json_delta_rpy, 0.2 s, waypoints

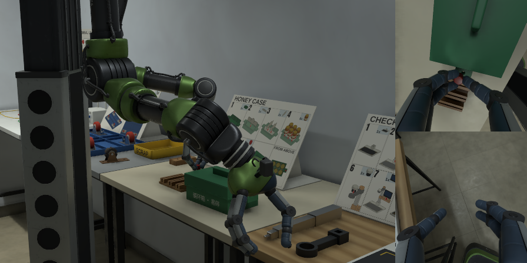R 424 -552 152, 22 -47 -86, -90 -43 0, 53, tips 0 -36 146, 12 35 147, -12 34 147. L 261 181 93, 9 7 -99, -63 -77 -11, 5, tips 0 10 144, 12 -12 145, -12 -12 145. Base. Camera 350 -1375 507, -5 98 -19, 100 5 0

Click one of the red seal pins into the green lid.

{"right": {"position": {"x": 0.5, "y": 0.2, "z": -0.1}, "thumb": {"thumb_x": 0.0, "thumb_y": 0.8, "thumb_z": -0.9}, "index": {"index_x": 0.0, "index_y": 0.5, "index_z": 0.1}, "middle": {"middle_x": 0.0, "middle_y": 0.8, "middle_z": 0.0}}, "left": {"position": {"x": -3.8, "y": -4.5, "z": -2.1}, "rotation": {"roll": -0.2, "pitch": 0.3, "yaw": -0.6}, "grip": 0.00, "thumb": {"thumb_x": 0.0, "thumb_y": -23.5, "thumb_z": -12.4}, "index": {"index_x": 0.0, "index_y": 23.1, "index_z": -11.9}, "middle": {"middle_x": 0.0, "middle_y": 23.6, "middle_z": -12.7}}, "base": {"forward": 0.6, "left": -0.4, "turn_left": 0.0}}
